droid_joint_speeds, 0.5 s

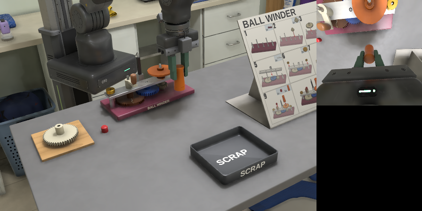R joints 9 42 73 0 66 10, 600 -147 121, 0 0 -100, 31 95 0, 28. Torso joints 487. Camera 1176 -895 543, -58 65 -48, 77 63 -7

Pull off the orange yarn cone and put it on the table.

[0.06, 0.39, -0.40, 0.00, 0.00, -0.06, 1.00, 0.000]
